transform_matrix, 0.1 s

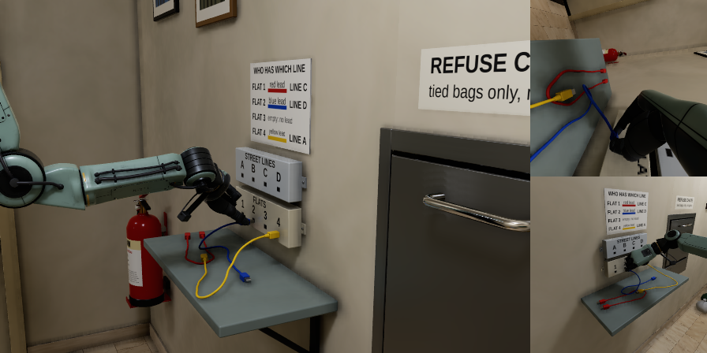R 637 258 100, 69 22 -69, -22 97 9, 1, tips 18 41 149, 21 69 150, 8 54 76, -13 52 67. Camera 428 -977 434, 21 96 -18, 98 -22 0
matrix: -0.685 -0.223 0.694 0.637 -0.093 0.971 0.220 0.258 -0.723 0.086 -0.685 0.100; gripper: 0.001; thumb: 0.018 0.041 0.149; index: 0.021 0.069 0.150; middle: 0.008 0.054 0.076; ring: -0.013 0.052 0.067

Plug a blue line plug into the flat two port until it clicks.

matrix: -0.684 -0.222 0.695 0.639 -0.091 0.971 0.220 0.258 -0.724 0.087 -0.684 0.103; gripper: 0.000; thumb: 0.022 0.065 0.141; index: 0.026 0.047 0.141; middle: 0.008 0.053 0.076
